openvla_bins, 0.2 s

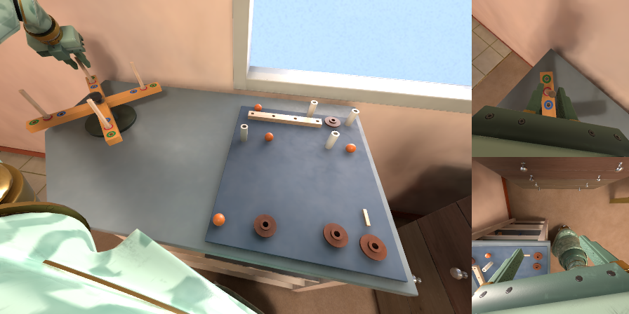R 455 117 131, 0 62 79, 5 79 -61, 110. L -507 -304 606, -15 15 98, 95 -24 19, 27. Base. Head 30 52. Camera 432, 0 -62 -79

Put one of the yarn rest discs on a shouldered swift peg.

128 128 128 128 128 128 255 130 113 107 128 129 129 62 128 128 128 128 128
